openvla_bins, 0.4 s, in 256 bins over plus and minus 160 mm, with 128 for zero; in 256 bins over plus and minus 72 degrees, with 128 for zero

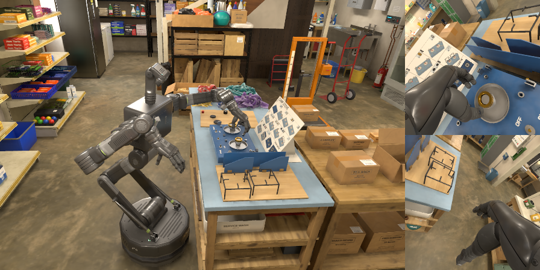R -142 132 1225, -3 87 49, 97 15 -21, 96, tips 15 -12 123, 21 106 124, 4 106 125, -13 107 122, -28 104 102. L 224 -25 1692, -3 87 49, -91 -23 34, 51, tips 15 -13 124, 24 -80 126, 6 -79 125, -10 -40 66, -22 -39 60. Base. Camera 962, 3 -87 -49

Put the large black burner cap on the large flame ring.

128 128 128 128 128 128 255 128 128 128 128 128 128 128 128 128 128 128 128 128 128 128 128 128 128 128 128 128 137 128 128 128 128 128 128 128 128 128 128 128 128 128 128 128 128 128 129
